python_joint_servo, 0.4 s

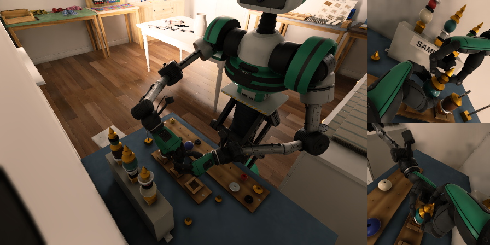R joints 65 17 -58 66 94 -82 -46, 495 15 133, -26 3 -96, 0 100 3, 10, tips 17 28 106, 18 63 108, 7 43 73, -10 40 64, -21 39 58. L joints 3 25 -28 109 20 -21 80, 496 19 95, 31 -89 -33, -94 -33 1, 38, tips 14 -16 124, 23 -70 126, 6 -69 125, -10 -43 56, -22 -42 51. Torso joints 294. Base. Camera 797 381 702, -50 -56 -66, -75 66 1
right.servo_j([1.138, 0.297, -1.011, 1.155, 1.643, -1.436, -0.809])
right.gripper.move(0.010)
right.move_thumb(0.017, 0.028, 0.106)
right.move_index(0.018, 0.063, 0.108)
right.move_middle(0.007, 0.043, 0.073)
right.move_ring(-0.010, 0.040, 0.064)
right.move_little(-0.021, 0.039, 0.058)
left.servo_j([0.055, 0.431, -0.485, 1.904, 0.350, -0.373, 1.391])
left.gripper.move(0.038)
left.move_thumb(0.014, -0.016, 0.124)
left.move_index(0.023, -0.070, 0.126)
left.move_middle(0.006, -0.069, 0.125)
left.move_ring(-0.010, -0.043, 0.056)
left.move_little(-0.022, -0.042, 0.051)
torso.move(0.294)
base.move(0.000, 0.000, 0.000)

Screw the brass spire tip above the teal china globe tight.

right.servo_j([1.004, 0.564, -1.056, 1.689, 1.179, -1.042, 0.220])
right.gripper.move(0.000)
right.move_thumb(0.018, 0.040, 0.101)
right.move_index(0.020, 0.049, 0.102)
right.move_middle(0.007, 0.043, 0.069)
right.move_ring(-0.010, 0.040, 0.060)
right.move_little(-0.020, 0.039, 0.055)
left.servo_j([0.055, 0.433, -0.485, 1.903, 0.352, -0.370, 1.391])
left.gripper.move(0.023)
left.move_thumb(0.017, -0.048, 0.115)
left.move_index(0.021, -0.052, 0.121)
left.move_middle(0.006, -0.055, 0.120)
left.move_little(-0.021, -0.041, 0.052)
